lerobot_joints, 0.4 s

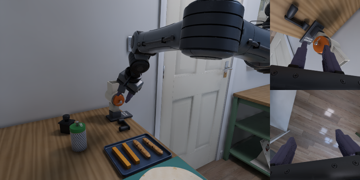R joints 134 16 -92 115 -67 41 -35, 318 38 322, -3 16 -99, 83 -55 -11, 94. L joints 72 125 -79 117 -48 -4 46, 312 671 158, 54 23 -81, 47 71 52, 38. Torso joints 487. Base. Camera -435 717 420, 95 -12 -30, -12 -99 1
{"right_j1.pos": 134.1, "right_j2.pos": 15.8, "right_j3.pos": -92.2, "right_j4.pos": 115.0, "right_j5.pos": -66.6, "right_j6.pos": 41.2, "right_j7.pos": -35.0, "right_grip.pos": 100, "left_j1.pos": 72.0, "left_j2.pos": 124.6, "left_j3.pos": -79.0, "left_j4.pos": 116.7, "left_j5.pos": -47.6, "left_j6.pos": -3.6, "left_j7.pos": 45.9, "left_grip.pos": 40, "t1.pos": 486.9, "forward.pos": 0.0, "left.pos": 0.0, "turn_left.pos": 0.0}

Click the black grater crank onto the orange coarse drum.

{"right_j1.pos": 134.1, "right_j2.pos": 15.7, "right_j3.pos": -92.2, "right_j4.pos": 115.0, "right_j5.pos": -66.6, "right_j6.pos": 41.2, "right_j7.pos": -35.0, "right_grip.pos": 100, "left_j1.pos": 63.8, "left_j2.pos": 123.0, "left_j3.pos": -75.1, "left_j4.pos": 108.0, "left_j5.pos": -47.5, "left_j6.pos": 12.0, "left_j7.pos": 2.1, "left_grip.pos": 40, "t1.pos": 487.0, "forward.pos": 0.0, "left.pos": 0.1, "turn_left.pos": 0.0}
